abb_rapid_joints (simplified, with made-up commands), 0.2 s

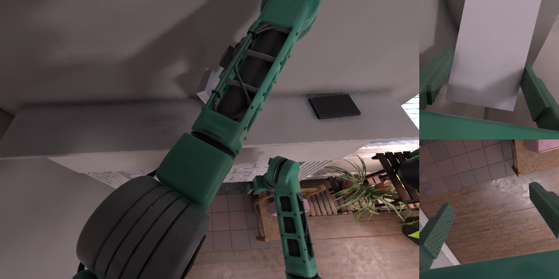R joints 0 -8 17 93 135 126 136, 416 -233 973, 0 0 -100, 0 -100 0, 104. L joints -34 80 11 14 93 145 40, 609 -42 1354, 14 45 -88, -96 29 0, 84. Torso joints 591. Camera 265 -4 1716, 48 -3 -88, -5 -100 0
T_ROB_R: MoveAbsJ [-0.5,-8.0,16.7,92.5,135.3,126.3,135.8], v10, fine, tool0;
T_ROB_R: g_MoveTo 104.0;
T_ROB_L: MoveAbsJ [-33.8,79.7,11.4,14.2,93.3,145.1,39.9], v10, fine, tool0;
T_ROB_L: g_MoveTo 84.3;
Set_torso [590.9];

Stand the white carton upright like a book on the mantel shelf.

T_ROB_R: MoveAbsJ [-0.5,-8.2,17.3,92.9,134.5,127.6,135.0], v20, fine, tool0;
T_ROB_L: MoveAbsJ [-36.5,76.8,14.7,13.5,85.8,143.2,36.4], v80, fine, tool0;
T_ROB_L: g_MoveTo 80.6;
Set_torso [585.0];
